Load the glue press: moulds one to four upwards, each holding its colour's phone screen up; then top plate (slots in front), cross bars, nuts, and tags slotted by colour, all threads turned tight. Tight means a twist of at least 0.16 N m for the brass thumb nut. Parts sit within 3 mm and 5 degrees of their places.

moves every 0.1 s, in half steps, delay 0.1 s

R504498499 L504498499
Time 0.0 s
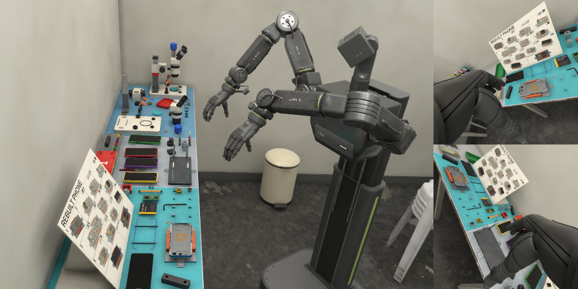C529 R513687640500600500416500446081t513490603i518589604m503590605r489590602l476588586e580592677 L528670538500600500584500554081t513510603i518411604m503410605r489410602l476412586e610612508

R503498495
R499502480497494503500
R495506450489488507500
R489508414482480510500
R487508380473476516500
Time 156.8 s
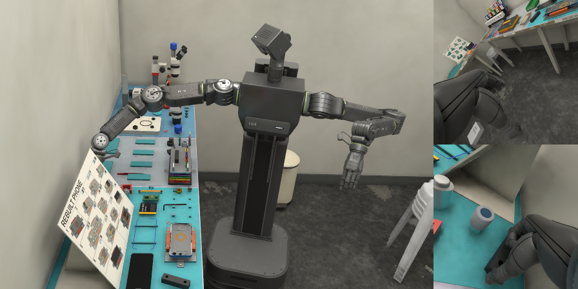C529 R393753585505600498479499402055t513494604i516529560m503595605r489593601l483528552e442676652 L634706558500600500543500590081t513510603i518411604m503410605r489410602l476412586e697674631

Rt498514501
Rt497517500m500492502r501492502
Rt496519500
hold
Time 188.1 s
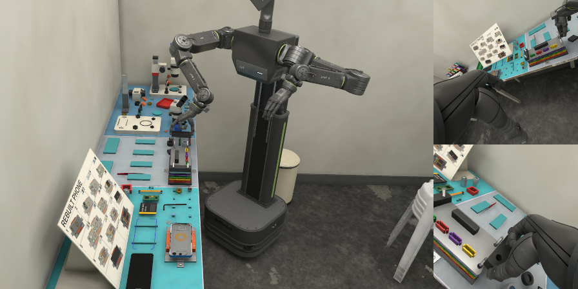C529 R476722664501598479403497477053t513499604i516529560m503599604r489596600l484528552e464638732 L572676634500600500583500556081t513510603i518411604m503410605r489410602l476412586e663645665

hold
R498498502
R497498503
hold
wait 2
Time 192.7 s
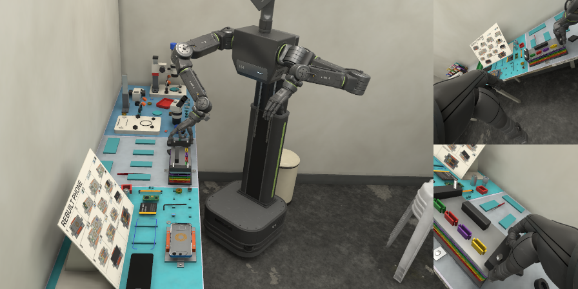C529 R476732661501597477405494469056t510498605i516529560m502603603r487605596l484528552e466648731 L572676634500600500583500556081t513510603i518411604m503410605r489410602l476412586e663645665

Rt498491497m500497501
Rt498485495m500496501
Rt499491497m500498500
Rt499500500m501501500
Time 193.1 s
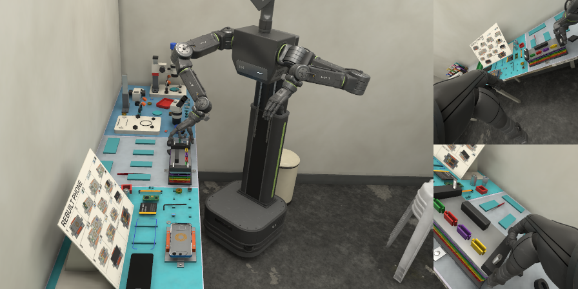C529 R476732661501597477405494469062t508490603i516529560m502600604r488602597l484528552e466648731 L572676634500600500583500556081t513510603i518411604m503410605r489410602l476412586e663645665

Rt499506502m501502499r500500501
Rt499506502
R500496502t500504501
R500478502
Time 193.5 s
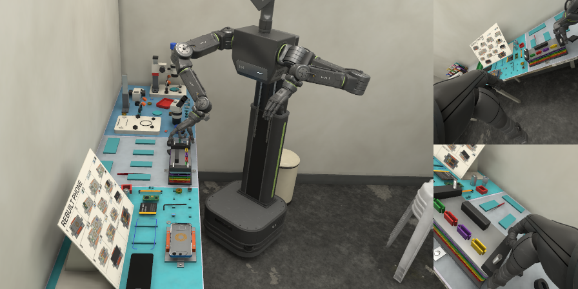C529 R476732661501597477405494469062t507491603i516529560m503601603r488602597l484528552e466648731 L572676634500600500583500556081t513510603i518411604m503410605r489410602l476412586e663645665

R501458504
R497442507500504500500
R496434511502508498500
R493438514503512497500e491458506
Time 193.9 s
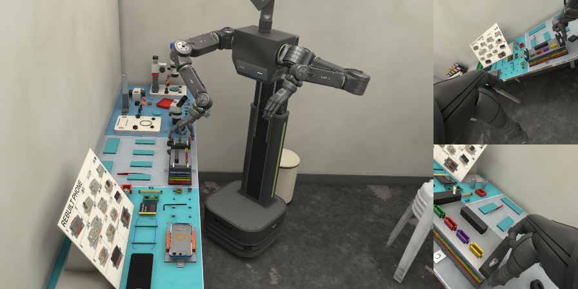C529 R476726661501597477405494469060t507493603i516529560m503601603r488602598l484528552e464644733 L572676634500600500583500556081t513510603i518411604m503410605r489410602l476412586e663645665

R493446516503512497500
R494464512
hold
hold
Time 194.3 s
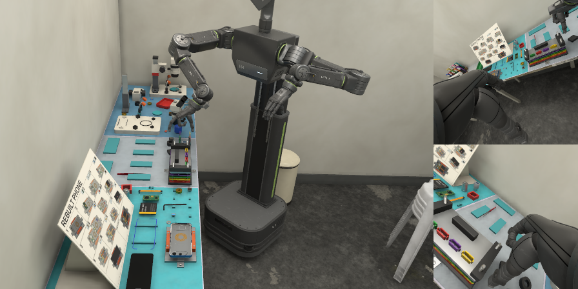C529 R475717663501598479403496476060t507493603i516529560m503601603r488602598l484528552e463638734 L572676634500600500583500556081t513510603i518411604m503410605r489410602l476412586e663645665

hold
hold
Ri500499511m500499500r500499500
Rt502499500i501509533m501497501r501480505
Rt504497500i503537544m501493502r502446494l500501500
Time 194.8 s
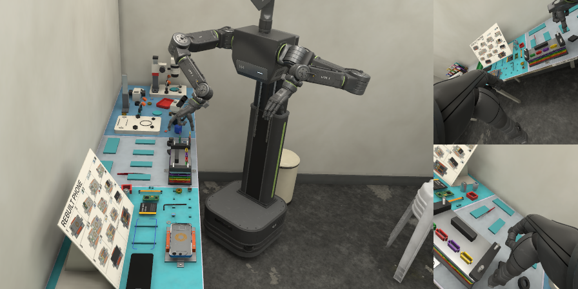C529 R475716663501598479403496476059t507493603i516528567m503600603r488600598l484528552e462637734 L572676634500600500583500556081t513510603i518411604m503410605r489410602l476412586e663645665

Rt505497500i503553532m502491502r503437468l499503499
Ri502546511m501492501r503458457l499504499
Rt502499500i501525499r502486465l499503499
Ri501512497r501498485
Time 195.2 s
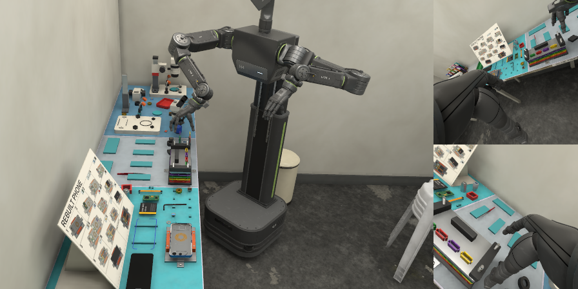C529 R475716663501598479403496476081t512490603i519581607m505591605r491534565l483532551e462637734 L572676634500600500583500556081t513510603i518411604m503410605r489410602l476412586e663645665

hold
R499496504t500502501i500499500m500497501r500500498
R492480512t500508501i500491500m500491500
R479464525502500500500t500512501i500487500m500488500
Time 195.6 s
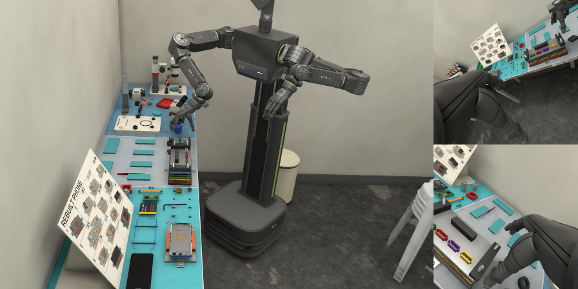C529 R474716663501598479403496476081t513490604i520586605m505588605r492534556l483533550e462637734 L572676634500600500583500556081t513510603i518411604m503410605r489410602l476412586e663645665

R453466556504498499500t500512501i500489500m500489500
R427480586504496501500i500489500m500488500e449468583
R412494608506496501500t500504499i500494500m500488500e444472607
R407498615506496501500t500503498i500495500m500495500e450476614
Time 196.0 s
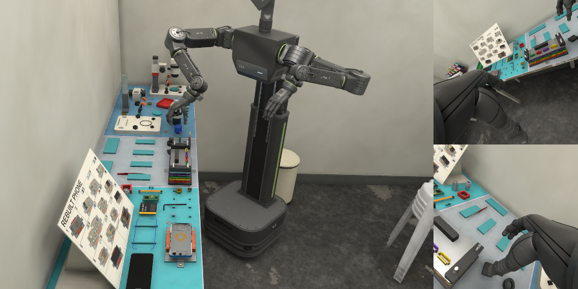C529 R466711673501598481403496474055t513504606i520570605m505573605r492534556l483533550e456633744 L572676634500600500583500556081t513510603i518411604m503410605r489410602l476412586e663645665

R407500615506496501500t500507499i500496500m500495500e457484620
R407496613506496501500t499500500i500498500m500498500e464494631
R407500615506496501500t500506500i500494500m500494499r500500498l500500499e472520648
R407498615506494501500t500504500i500499500m500499500r500500499e483532653
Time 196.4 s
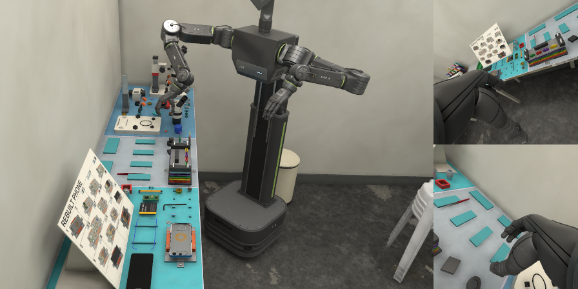C529 R449711694501599485404497472046t512507605i520566605m505566605r492534556l483533550e448629765 L572676634500600500583500556081t513510603i518411604m503410605r489410602l476412586e663645665

R405500616506494501500e497534650
R405498616506496501500t500502500i500502500r500500501e510526643
R405500616506496501500l500500501e519524631
R407500613507496503500t500501500e528518617
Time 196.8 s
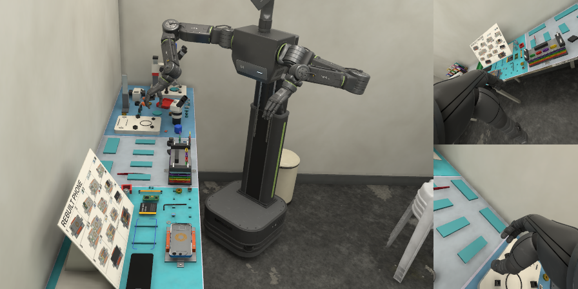C529 R432711715502599488405498468041t513512605i520565605m505565605r492534555l482533550e447635793 L572676634500600500583500556081t513510603i518411604m503410605r489410602l476412586e663645665

R407500613507496503500
R407500613507496503500
R407498613506494501500
R409498613506494501500
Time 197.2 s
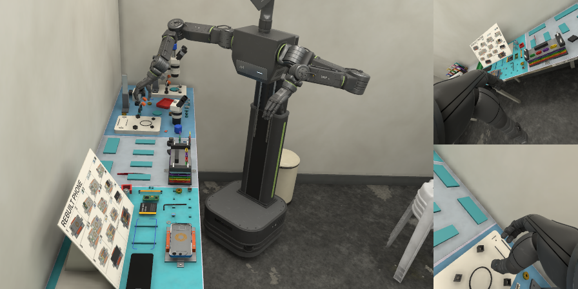C529 R416711735502600492406499465040t513513605i520565605m505566605r492534556l482533550e453637813 L572676634500600500583500556081t513510603i518411604m503410605r489410602l476412586e663645665

R407498613507496503500
R409502613507496503500
R411516612507496503500
R414534608507494503500
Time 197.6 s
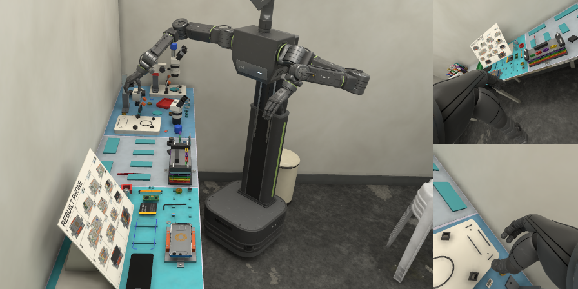C529 R399712755502600496407500463040t513513605i520565605m505566605r492534556l482533550e459639823 L572676634500600500583500556081t513510603i518411604m503410605r489410602l476412586e663645665

R422562598507496503500
R434586581505496503500
R452612560
R470622538503498503500e468544431
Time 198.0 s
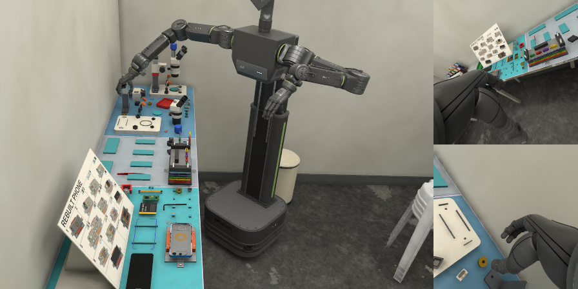C529 R387721771501600499408501460040t513513605i520565605m505566605r492534556l482533550e458640822 L572676634500600500583500556081t513510603i518411604m503410605r489410602l476412586e663645665

R486612520e475550436
R498588509e485552452
R502552502e493534471
hold
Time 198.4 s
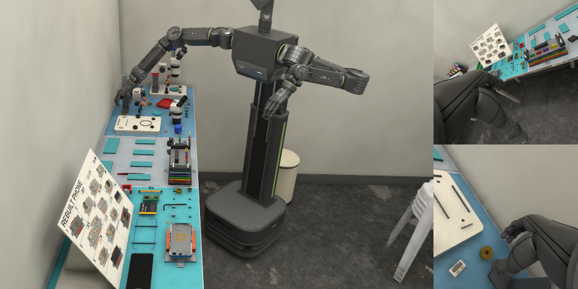C529 R382742776500600500409500459040t513513605i520565605m505566605r492534556l482533550e453648811 L571676634500600500583500556081t513510603i518411604m503410605r489410602l476412586e663645665

R502506500
hold
hold
hold
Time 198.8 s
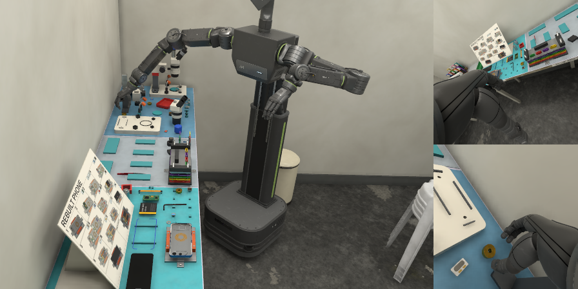C529 R382744776500600500409500459040t513513605i520565605m505566605r492534556l482533550e453650810 L572676634500600500583500556081t513510603i518411604m503410605r489410602l476412586e663645665

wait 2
R504498499
hold
R504498499
hold
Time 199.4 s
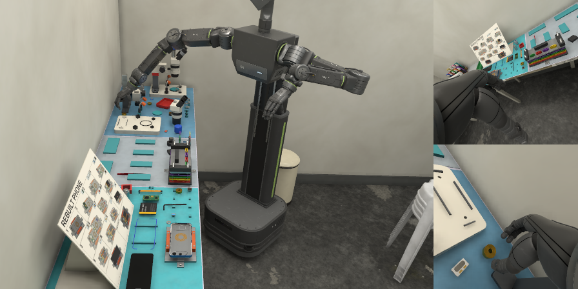C529 R383744776500600500409500459040t513513605i520565605m505566605r492534556l482533550e453650810 L572676634500600500583500556081t513510603i518411604m503410605r489410602l476412586e663645665

hold
hold
R503514497
R505530495
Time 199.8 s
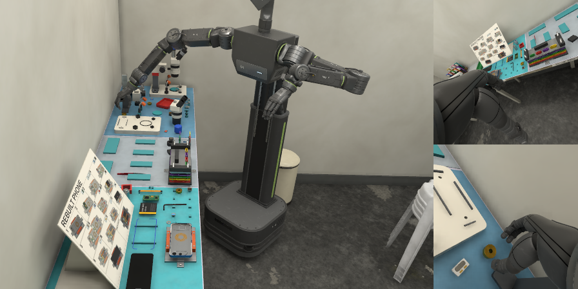C529 R383744776500600500409500459040t513513605i520565605m505566605r492534556l482533550e453650810 L572676634500600500583500556081t513510603i518411604m503410605r489410602l476412586e663645665

R505538493
R503536495
R502532498
R502528500
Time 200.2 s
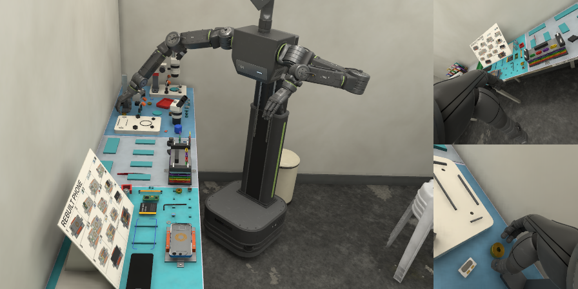C529 R383750774500600500409500459040t513513605i520565605m505566605r492534556l482533550e452654806 L571676634500600500583500556081t513510603i518411604m503410605r489410602l476412586e663645665

R500518502
hold
hold
hold
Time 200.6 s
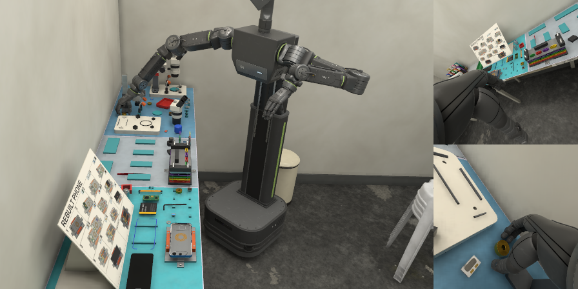C529 R383754774500600500409500460040t513513605i520565605m505566605r492534556l482533550e453657804 L572676634500600500583500556081t513510603i518411604m503410605r489410602l476412586e663645665

hold
Rt500505500i500495500m500495500
hold
Rt500505500i500495500m500495500
Rt500505500i500495500m500495500
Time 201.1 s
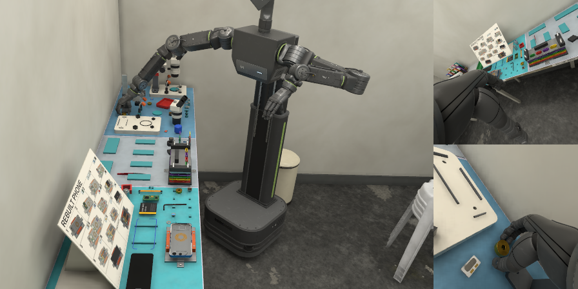C529 R383754774500600500409500460032t513517605i520561605m505561605r492534556l482533550e453657804 L572676634500600500583500556081t513510603i518411604m503410605r489410602l476412586e663645665

Rt500504500i500495500m500495500
Rt500504500i500495500m500495500
Rt500505500i500494500m500495500
Rt500501500i500499500m500499500
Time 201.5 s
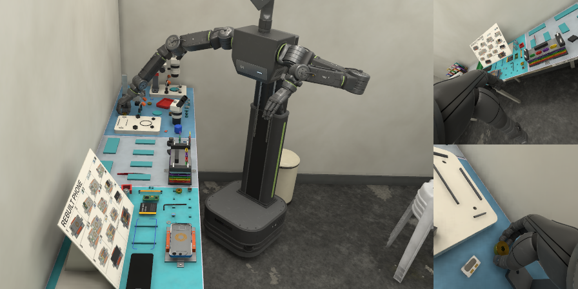C529 R383754774500600500409500460023t513520605i520556606m505556606r492534556l482533550e453657804 L572676634500600500583500556081t513510603i518411604m503410605r489410602l476412586e663645665

Rt500507498i499497499m500498499r500500499l500500499
Rt501513496i499495498m500495497r500500497l500500498
Rt501516495i499493498m500493497l501500498
Rl501500498
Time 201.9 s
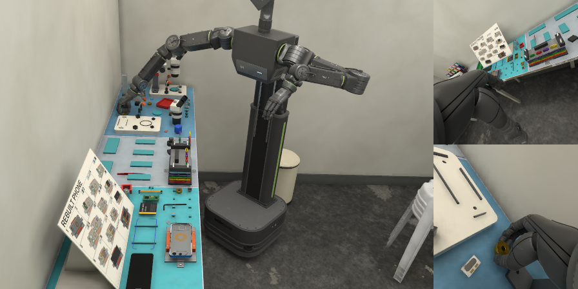C529 R383754774500600500409500460021t513522604i520555605m505556605r492534554l482533549e453657804 L572676634500600500583500556081t513510603i518411604m503410605r489410602l476412586e663645665

Ri499492498m500492497r500500498l501500498
Rr500500498l500500498
Rr500500498l500500498
hold
Rr500500498l500500498
hold
R502494500 L502494502
R502480500r500501498l500501499e500486500 L502482502e500482498
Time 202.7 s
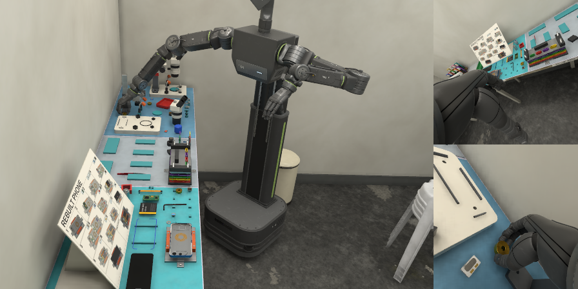C529 R383754774500600500409500460020t513522604i520555605m505555605r492534550l482533545e453657804 L571676634500600500583500556081t513510603i518411604m503410605r489410602l476412586e663645665

R502462502e500466500 L502464502e500464498
R502446502e500448500 L502448502e500448498
R502438502e498440502 L502440502e500444498
R504438499r499501499l500501499e498442502 L502442502e497446497
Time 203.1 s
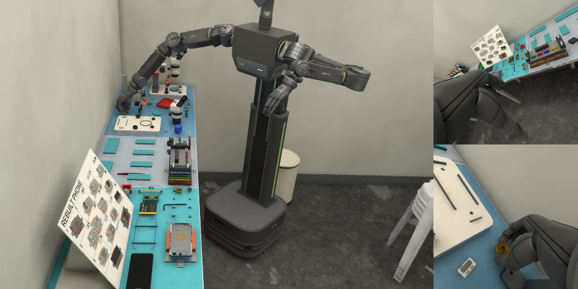C529 R383748775500600500409500459020t513522604i520555605m505555605r492534548l482534544e453652804 L571671634500600500583500556081t513510603i518411604m503410605r489410602l476412586e663640665

R504446501e500448498 L502448500e500448498
R502460500e501464494 L502462500e500454500
Re501482494
hold
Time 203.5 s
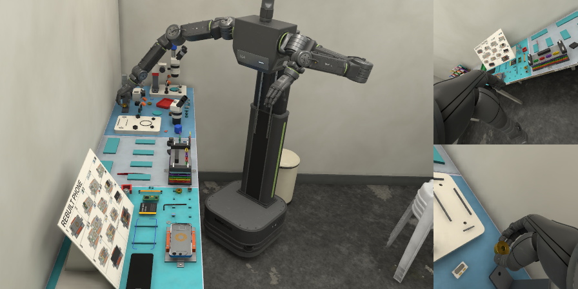C529 R383739774500600500409500459020t513522604i520555605m505555605r491535547l482535543e453643805 L571661634500600500583500556081t513510603i518411604m503410605r489410602l476412586e663630665

hold
hold
hold
R502468502
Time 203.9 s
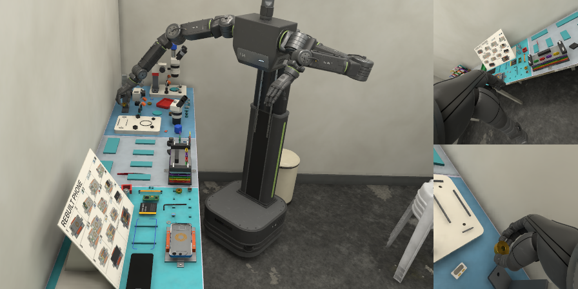C529 R383738774500600500409500459020t513522604i520555605m505555605r491535547l482535543e453642804 L571661634500600500583500556081t513510603i518411604m503410605r489410602l476412586e663629665

R506440499500498500500
R518410481500494498500
R536400459500486500500
R557420426498474500500
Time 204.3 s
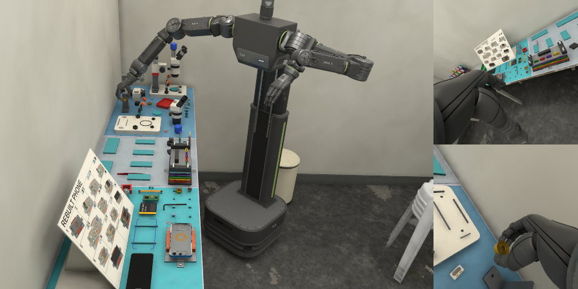C529 R384728773501600500410501457020t513522604i520555605m505555605r491535547l482535543e453635809 L571660634500600500583500556081t513510603i518411604m503410605r489410602l476412586e663629665

R576454401498464500500
R586482382500458500500e493490489
R589494377500456500500 L502500500
R591498377500456498500
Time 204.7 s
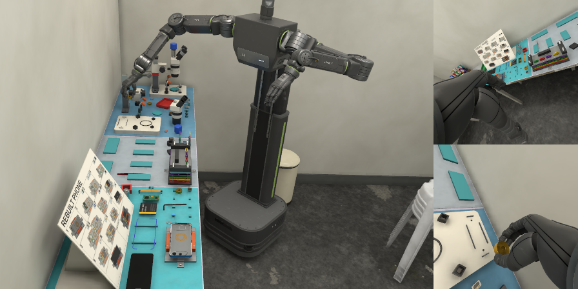C529 R396720755500600500421500439020t513522604i520555605m505555605r491535547l482535543e454630814 L571660634500600500583500556081t513510603i518411604m503410605r489410602l476412586e663629665

R592498379498456498500
R592498379498456498500
R592498381500458500500
R592498379500458500500
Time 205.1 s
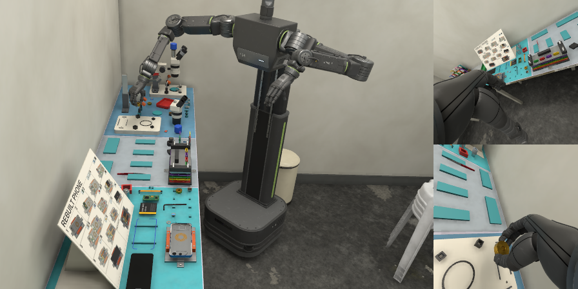C529 R412720733500600500440500420020t513522604i520555605m505555605r491535547l482535543e452631808 L572660634500600500583500556081t513510603i518411604m503410605r489410602l476412586e663629665

R590498379500458500500e483506424
R588498380498456498500e482500412
R588496380498456498500
R588498382500456500500
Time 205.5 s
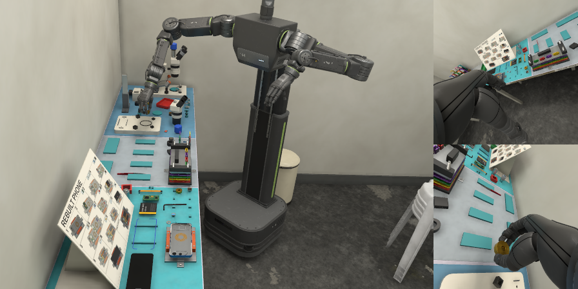C529 R427720711500600500463500407020t513522604i520555605m505555605r491535547l482535543e448633795 L572661634500600500583500556081t513510603i518411604m503410605r489410602l476412586e663629665

R588496382500458500500
R588498382500458500500
R588496382498458500500e513494378
R588496382498456500500e522498380
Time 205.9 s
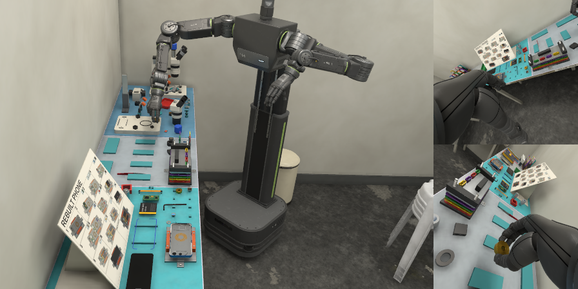C529 R442720689500600500488500401020t513522604i520555605m505555605r491535547l482535543e447633776 L572660634500600500583500556081t513510603i518411604m503410605r489410602l476412586e663630665

R589496384498458500500e531514384
R584498389500460500500e539534401
R578498400500464498500e542544415
R555502428498472498500
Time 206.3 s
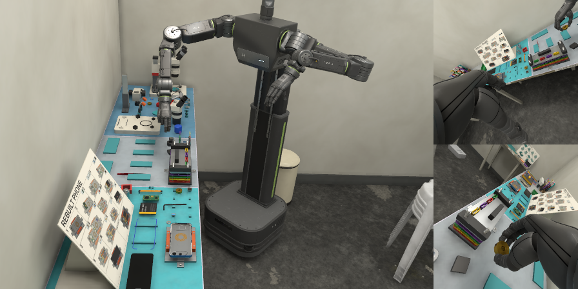C529 R457719668500600501514501401020t513522604i520555605m505555605r491535547l482535543e452635756 L572661634500600500583500556081t513510603i518411604m503410605r489410602l476412586e663629665

R535506457498484498500
R515506484498492500500
Ri498491497r500501500
hold
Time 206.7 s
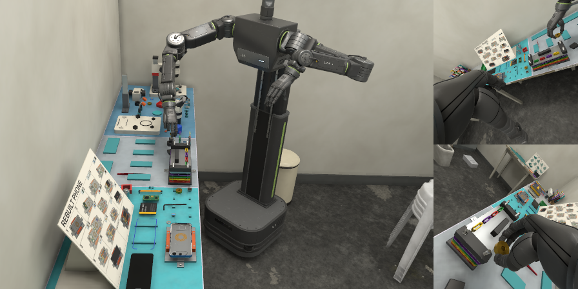C529 R463721660501600500524500403020t513522604i520555605m505555605r491535547l482535543e457640747 L572661634500600500583500556081t513510603i518411604m503410605r489410602l476412586e663630665

hold
hold
Rt501510498i499494498m500495498
hold
R497498505
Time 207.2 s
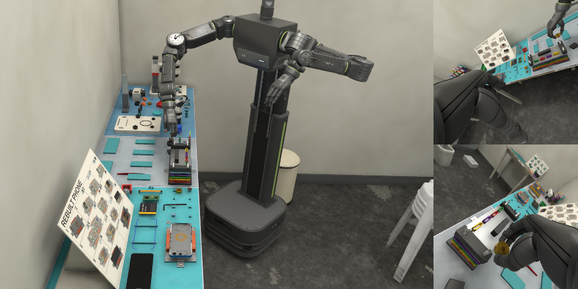C529 R463721660500600500524500403021t513522604i520554605m505555605r491536547l482535543e457641747 L572661634500600500583500556081t513510603i518411604m503410605r489410602l476412586e663630665

Ri499495499
hold
hold
hold
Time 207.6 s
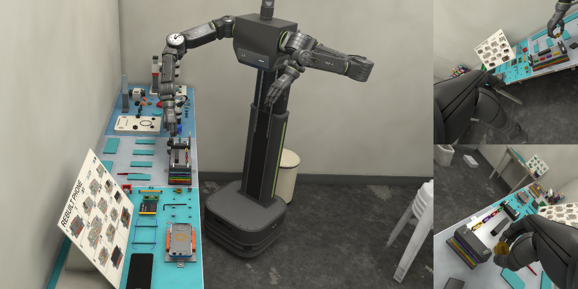C529 R463721660500600500524500403021t513521604i519555605m505555605r491536547l482535543e457641748 L572661634500600500583500556081t513510603i518411604m503410605r489410602l476412586e663630665

R503502503
R505504503
R509508504
R509508504
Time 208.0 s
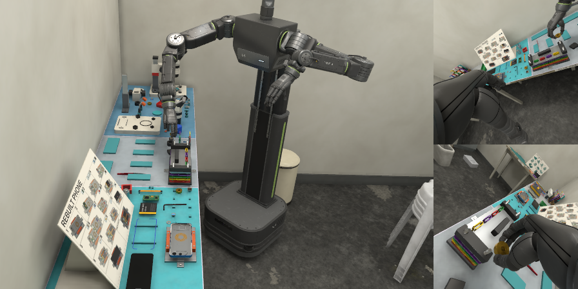C529 R463721660500600500524500403021t513521604i519555605m505555605r491536547l482535543e457641747 L572661634500600500583500556081t513510603i518411604m503410605r489410602l476412586e663630665

R509508504
R507508505
R507510505500502502500
R505510503
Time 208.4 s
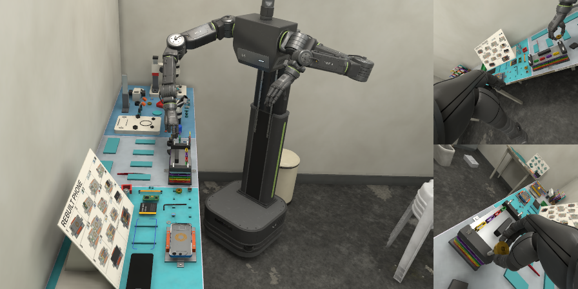C529 R465723661500600500524500403021t513521604i519555605m505555605r491536547l482535543e458642747 L572661634500600500583500556081t513510603i518411604m503410605r489410602l476412586e663630665

R503510503
R501510504
R501510504
R500510502
